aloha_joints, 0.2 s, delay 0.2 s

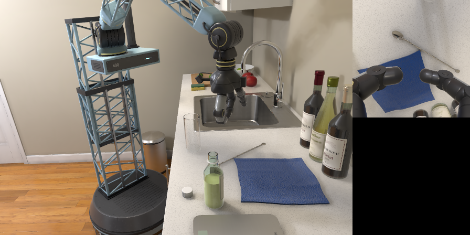R joints 16 56 22 74 -21 56 -101, 870 -46 178, -2 2 -100, -35 94 3, 24, tips 0 -25 157, 30 124 157, 0 23 160, -30 124 157. Torso joints 714. Camera 1388 -702 536, -71 59 -38, 67 74 -8
[0.287, 0.976, 0.391, 1.291, -0.363, 0.971, -1.767, 0.16, 0.000, -0.025, 0.157, 0.030, 0.124, 0.157, 0.000, 0.023, 0.160, -0.030, 0.124, 0.157, 0.714]

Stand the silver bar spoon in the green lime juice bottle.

[0.314, 1.114, 0.497, 1.262, -0.532, 0.945, -2.290, 0.16, 0.000, -0.025, 0.157, 0.030, 0.124, 0.157, 0.000, 0.022, 0.160, -0.030, 0.124, 0.157, 0.714]
